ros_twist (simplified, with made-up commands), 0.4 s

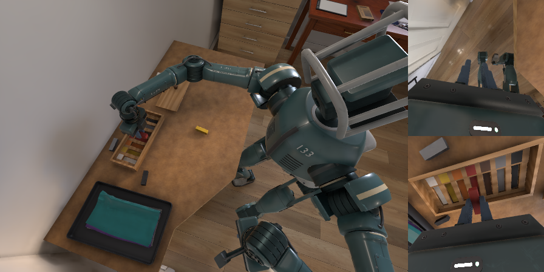R 584 -287 79, -1 0 -100, -63 -78 1, 17. L 360 222 181, 0 0 -100, -18 -98 0, 24. Base. Camera 491 174 808, -20 -44 -88, -94 33 5

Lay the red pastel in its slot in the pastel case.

right_twist: {linear: {x: 0.016, y: -0.014, z: -0.083}, angular: {x: 0.00, y: 0.00, z: 0.02}}
right_gripper: {position: 0.016}
left_twist: {linear: {x: 0.000, y: 0.000, z: 0.000}, angular: {x: 0.00, y: 0.00, z: 0.00}}
left_gripper: {position: 0.024}
cmd_vel: {linear: {x: 0.000, y: 0.000}, angular: {z: 0.000}}
